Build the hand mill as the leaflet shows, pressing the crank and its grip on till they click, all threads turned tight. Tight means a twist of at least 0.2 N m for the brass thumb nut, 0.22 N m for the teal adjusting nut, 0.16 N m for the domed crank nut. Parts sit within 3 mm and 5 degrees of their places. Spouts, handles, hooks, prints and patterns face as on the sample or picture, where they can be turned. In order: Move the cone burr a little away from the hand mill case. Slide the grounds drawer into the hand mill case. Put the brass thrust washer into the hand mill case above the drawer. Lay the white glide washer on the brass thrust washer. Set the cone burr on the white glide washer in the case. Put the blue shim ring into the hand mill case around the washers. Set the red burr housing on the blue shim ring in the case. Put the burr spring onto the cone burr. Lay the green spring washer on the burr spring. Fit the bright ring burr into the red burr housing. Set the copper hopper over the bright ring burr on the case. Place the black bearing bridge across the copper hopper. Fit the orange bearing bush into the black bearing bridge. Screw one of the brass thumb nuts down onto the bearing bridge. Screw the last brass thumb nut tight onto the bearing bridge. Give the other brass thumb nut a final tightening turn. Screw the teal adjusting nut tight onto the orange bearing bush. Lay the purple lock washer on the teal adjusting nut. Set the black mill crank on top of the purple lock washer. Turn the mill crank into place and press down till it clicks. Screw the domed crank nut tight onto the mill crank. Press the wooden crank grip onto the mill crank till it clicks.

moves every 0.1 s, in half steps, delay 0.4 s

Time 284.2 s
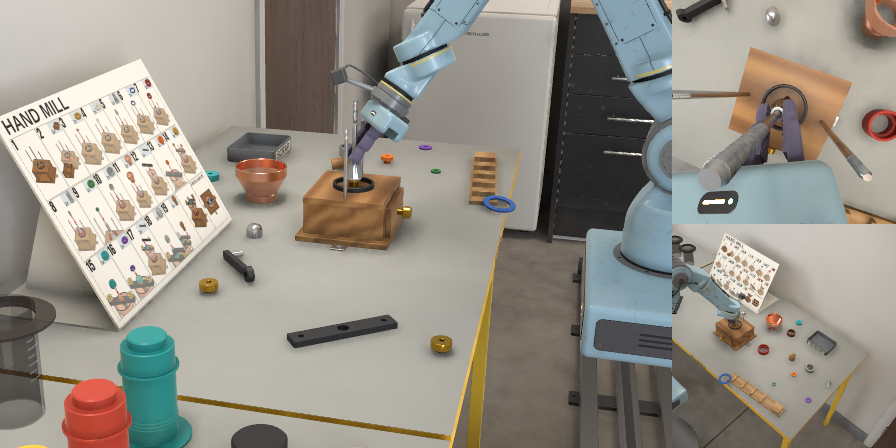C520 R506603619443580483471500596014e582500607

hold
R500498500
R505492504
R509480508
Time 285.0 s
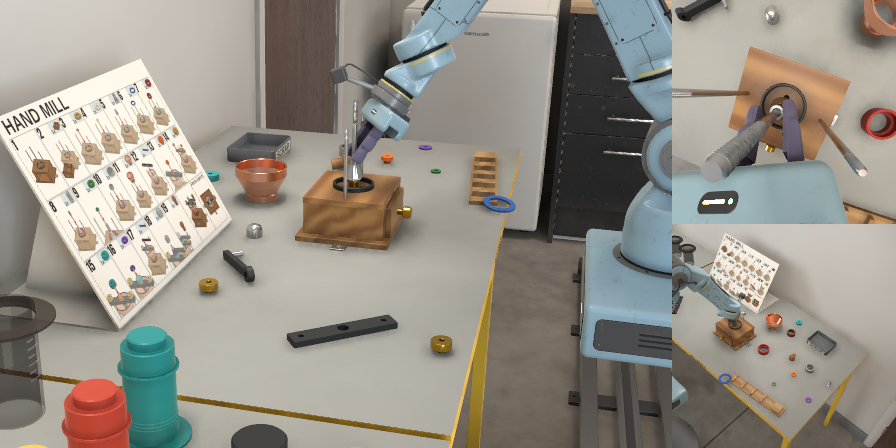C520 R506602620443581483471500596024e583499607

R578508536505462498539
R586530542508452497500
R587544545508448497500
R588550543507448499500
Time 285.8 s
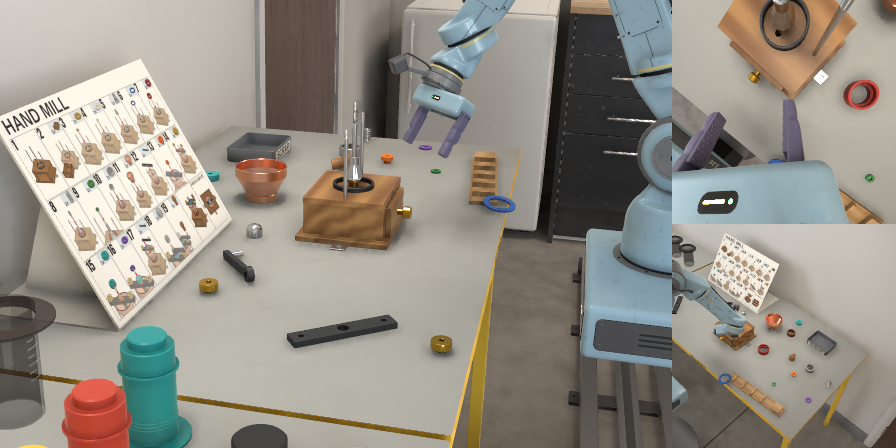C520 R533601633455583467434494575072e594496612

R564546533506460501500
R552538525506468501500
R536528518504478502500
R521518511502486501500
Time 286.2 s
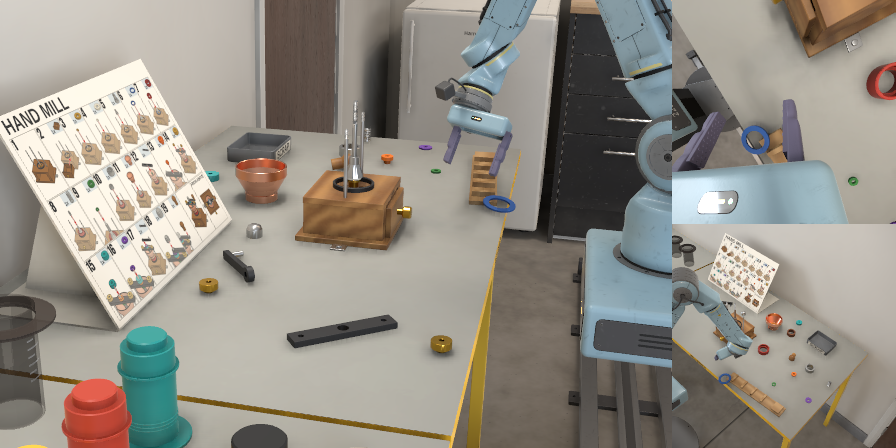C520 R551612642468585458411489545072e591501624

R510508507
hold
hold
hold
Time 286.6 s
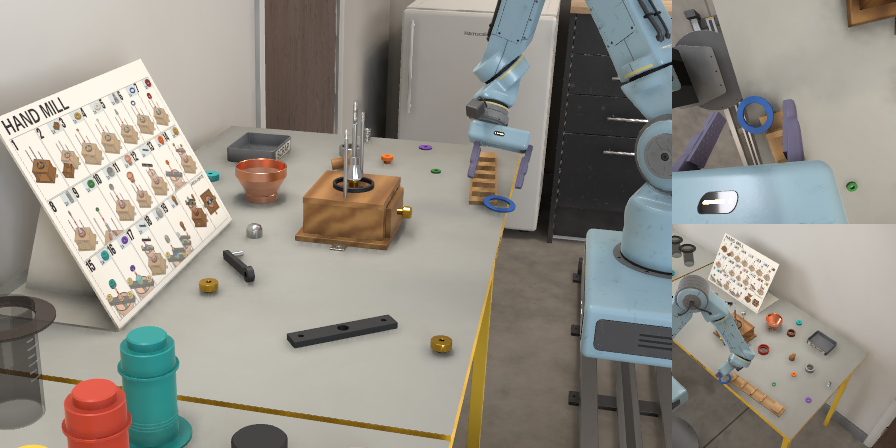C520 R561620647476586454404486524072e590505632

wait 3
R504512500
R509524500503498499500
R513534499
R513538499503500499500
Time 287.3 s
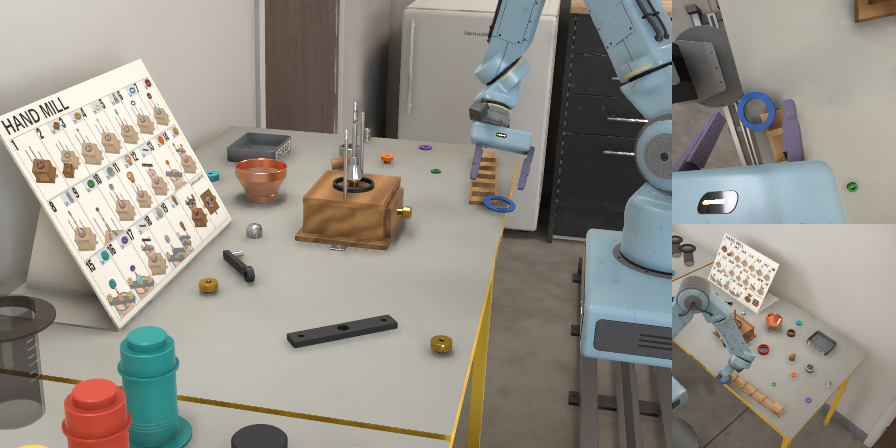C520 R562620647477586454404487523072e589506633

R511532500
R507522499502500501460
R503510499502500501460
R500504500500500500460
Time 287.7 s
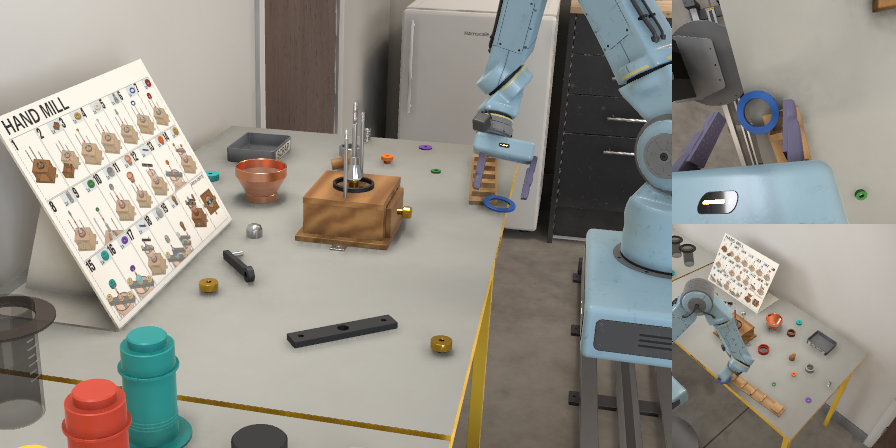C520 R564626647478587455403487522072e588508636

R500500500500500500460
R502500501500500500490
R500500500500500500490
R500498500500500500490
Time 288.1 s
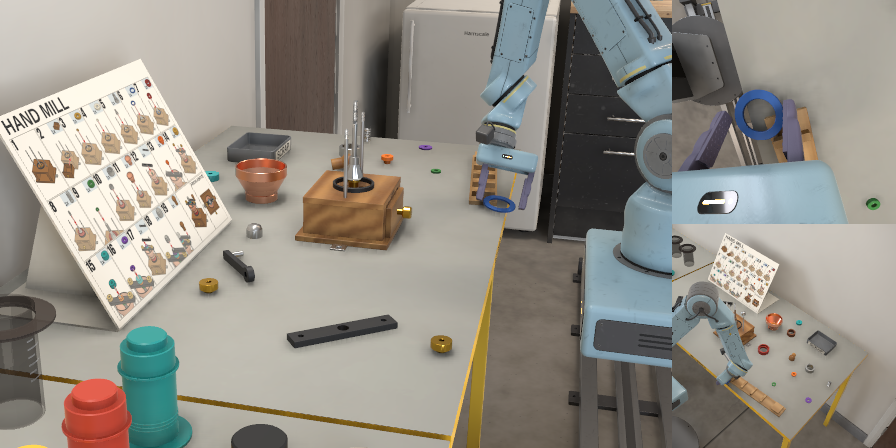C520 R565630647478587456403486522058e587511639

R500486500500500500490
R498472499500502500500
R491458496498512499500
R480448491496522498500
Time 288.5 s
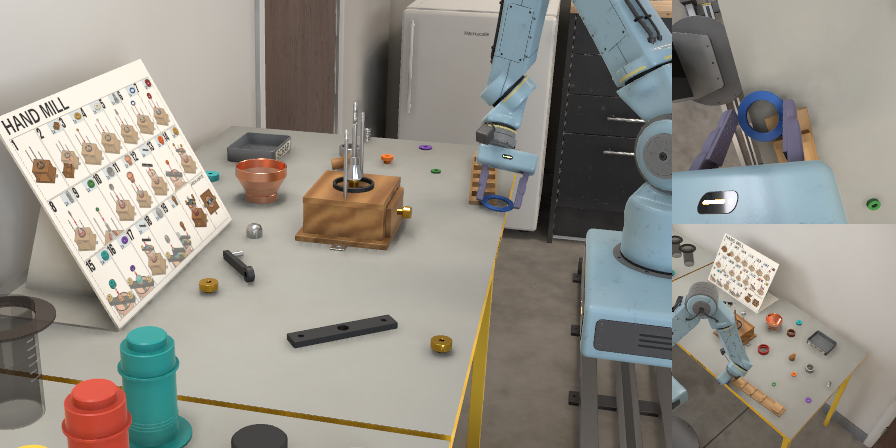C520 R565630647478587456403486522054e587511639

R464432487496536498500
R451424483495546498500
R442418479494552499500
R434416476494556499500
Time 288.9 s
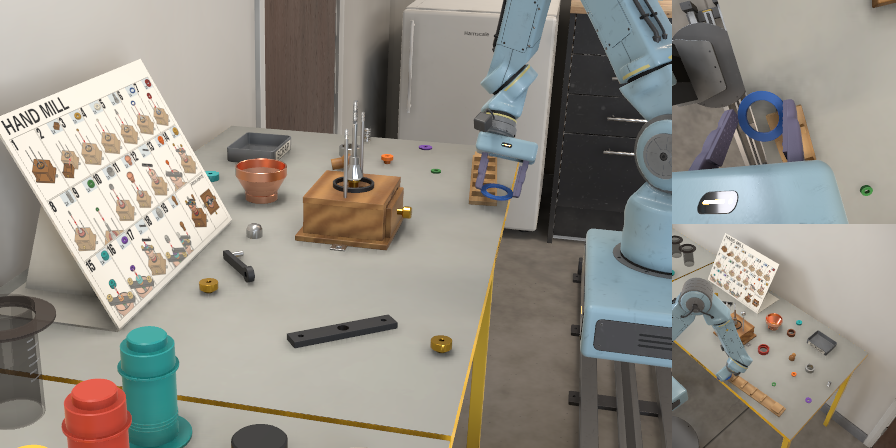C520 R564623647475587457405487528054e589507635

R431416474493558501500
R429418473493560501500
R428422475493558501500
R426424474492558503500
